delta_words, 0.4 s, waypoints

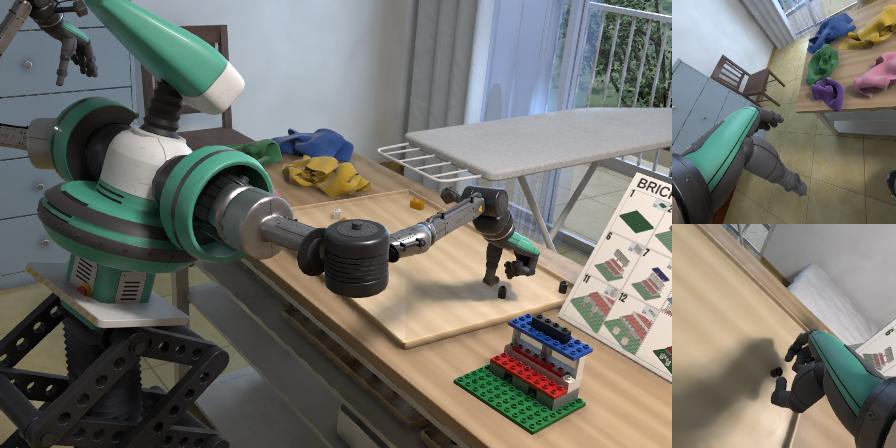R 354 682 1366, -1 100 0, 79 0 61, 15, tips 17 26 106, 17 68 107, 6 44 75, -9 40 66, -21 39 59. L -570 430 1816, -2 100 -1, -35 -2 -94, 96, tips 15 12 123, 21 -106 124, 4 -106 125, -13 -107 122, -28 -104 102. Base. Camera 719, 2 39 92, 100 -5 0

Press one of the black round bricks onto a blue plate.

R right 3 down 26 near 2 tipaway 0 open 1i500500500m501500500r500500500l500500500 L right 0 B500500500
